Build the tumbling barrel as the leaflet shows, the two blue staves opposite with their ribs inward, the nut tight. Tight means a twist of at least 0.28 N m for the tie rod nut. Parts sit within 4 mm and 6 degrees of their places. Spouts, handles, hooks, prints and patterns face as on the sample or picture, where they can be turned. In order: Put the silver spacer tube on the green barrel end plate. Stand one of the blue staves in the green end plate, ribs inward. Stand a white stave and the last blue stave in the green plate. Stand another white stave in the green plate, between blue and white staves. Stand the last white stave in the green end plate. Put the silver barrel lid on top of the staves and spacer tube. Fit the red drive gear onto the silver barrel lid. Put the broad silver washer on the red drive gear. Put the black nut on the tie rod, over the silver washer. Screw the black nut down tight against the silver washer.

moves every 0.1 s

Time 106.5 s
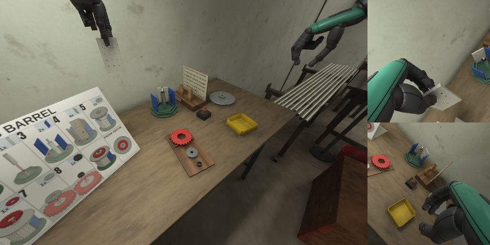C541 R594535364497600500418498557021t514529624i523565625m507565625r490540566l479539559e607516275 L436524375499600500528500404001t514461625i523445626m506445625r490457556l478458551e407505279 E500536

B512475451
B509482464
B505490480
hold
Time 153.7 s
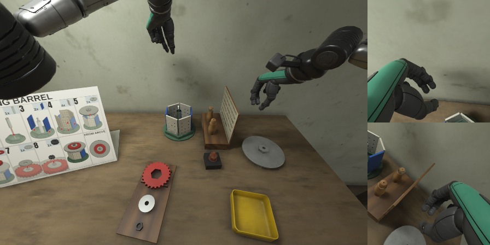C541 R565567348499600501483499598017t515531624i524563626m507563625r490540566l478539560e623528257 L485533391521597514548503412018t515470625i524437625m506437626r490459566l479461559e441511294 E500536

R535537489499505499500
R529543491499505499500
R526547493499505499500
R523547494500504500500
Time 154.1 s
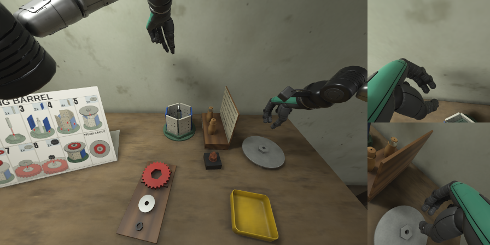C541 R578585344500600500490500600017t515531624i524563626m507563625r490540566l478539560e627534247 L485533391521597514548502412018t515470625i524437625m506437626r490459566l479461559e441511294 E500536

R517546495500502500500
R510544496
R504535498e500501504
R501524500
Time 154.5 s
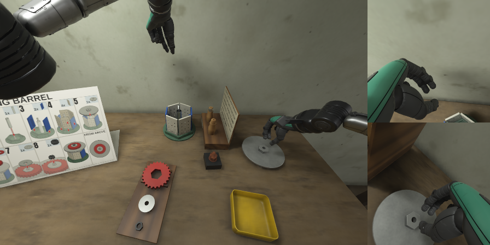C541 R584604342500600499492501600017t515531624i524563626m507563625r490540566l478539560e627536245 L485533391521597514548503412018t515470625i524437625m506437626r490459566l479461559e440511294 E500536

R500511501
hold
hold
hold
hold
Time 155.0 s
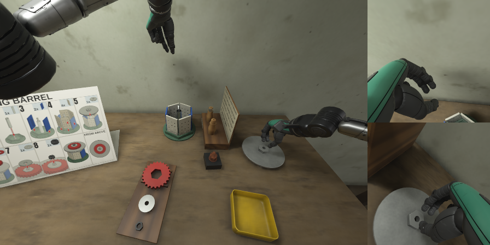C541 R584607342500600500492500600017t515531624i524563626m507563625r490540566l478539560e627536246 L485533391521597514548503412018t515470625i524437625m506437626r490459566l479461559e441511294 E500536

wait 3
Rt500494500i500505500m499506500
Rt500489500i500511500m499511500
Rt500484500i500516500m500515500
Rm500512500
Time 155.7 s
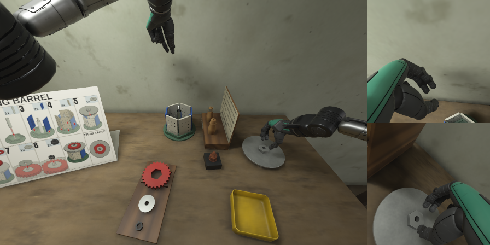C541 R584606342500600500492500600038t515521624i524574626m506574625r490540566l478539560e627536246 L485533391521597514548503412018t515470625i524437625m506437626r490459566l479461559e441511294 E500536

hold
Rt500497500
hold
hold
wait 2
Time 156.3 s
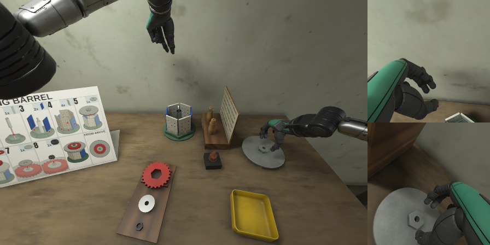C541 R584606342500600500492500600052t515513624i524580626m506581625r490540566l478539560e627536246 L485533391521597514548503412018t515470625i524437625m506437626r490459566l479461559e441511294 E500536

R498507500
R498514501500500501500
R498516501
R499515501
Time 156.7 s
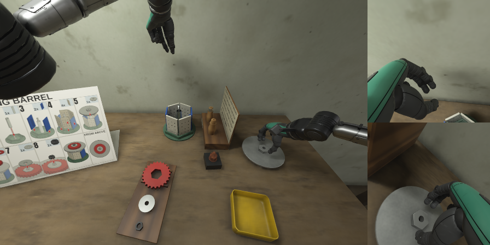C541 R583611342499600499492501600052t515513624i524580626m506581625r490540566l478539560e627537248 L485533391521597514548503412018t515470625i524437625m506437626r490459566l479461559e441511294 E500536

R500513500
R500512499
hold
R500502500
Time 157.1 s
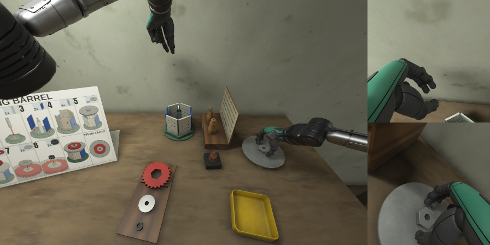C541 R583616342499600499492501600052t515513624i524580626m506581625r490540566l478539560e626538249 L485533391521597514548503412018t515470625i524437625m506437626r490459566l479461559e441511294 E500536

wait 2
Rt500504500i500497500m500497500
Rt500506500i500495500m500495500
Ri500495500m500495500
Rt500504500i500494500m500495500
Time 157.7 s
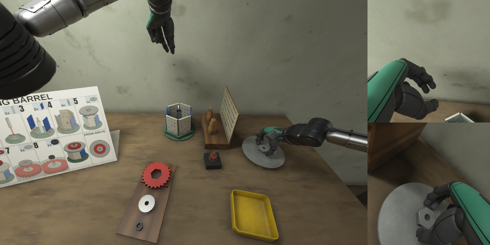C541 R583616343499600500492500600043t515518624i524576626m506576625r490540566l478539560e626538249 L485533391521597514548503412018t515470625i524437625m506437626r490459566l479461559e441511294 E500536

Rt500504500i500494500m500495500
Ri500494500m500495500
Rt500504500i500494500m500495500
Rt500504500i500498500m500495500
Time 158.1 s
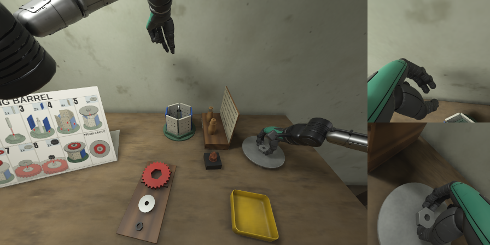C541 R583616343499600500492500600033t515522625i524570626m506570626r490540566l478539560e626538249 L485533391521597514548503412018t515470625i524437625m506437626r490459566l479461559e441511294 E500536

Rt500503499i499496499m500498499
Rt501511498i499492498m500495498r500500498l501500498
Rt502520495i499488497m500491496r500500497
Rt502523494i499487496m500489496r500500497l501500497
R500497499i498486496m500489496r500500497
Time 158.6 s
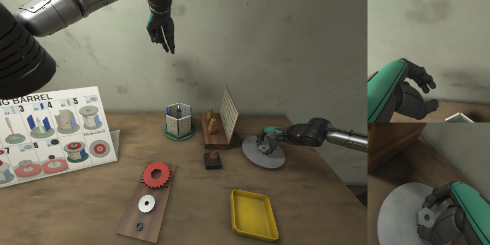C541 R583616342499600499492500600030t515523624i524568626m507569625r490540563l479539557e626538249 L485533391521597514548503412018t515470625i524437625m506437626r490459566l479461559e441511294 E500536

R500484499t502523494r500500497l501500498
R499468501r500500497l500500498
R497453503r500500497l500500498
R496445505
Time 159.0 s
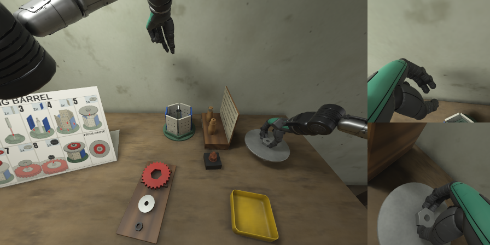C541 R582602343499600500492500600030t515523624i524568625m507569625r490540560l479539554e627536247 L485533391521597514548503412018t515470625i524437625m506437626r490459566l479461559e440511294 E500536

R493443508r500501497l500501498
R491445511500501500500
R491447513e496486515
R491447514500501500500m499490497r500501499l500501498e494485517
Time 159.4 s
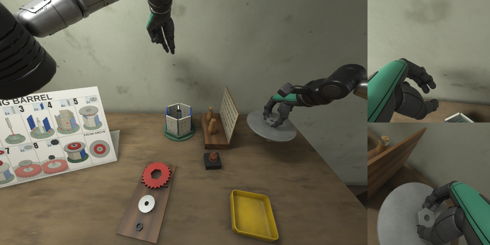C541 R579582347499600500493500600030t515523624i524568625m507569625r490541558l479540553e626532250 L485533391521597514548502412018t515470625i524437625m506437626r490459566l479461559e441511294 E500536

R490447514e492484517
R490448513500501500500e491482518
R489448516r499501499
R486452520500502499500
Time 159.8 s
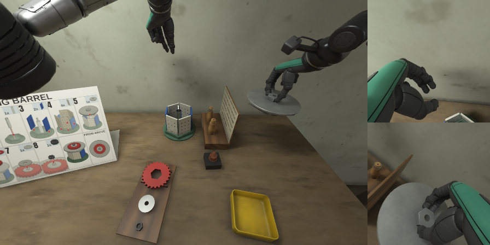C541 R574557355499600500494500600030t515523624i524568625m506569625r490542557l478541551e622525258 L485533391521597514548503412018t515470625i524437625m506437626r490459566l479461559e440511294 E500536

R481461527500502499500
R477471533501502500500
R477483533501502500500
R481492527501502500500
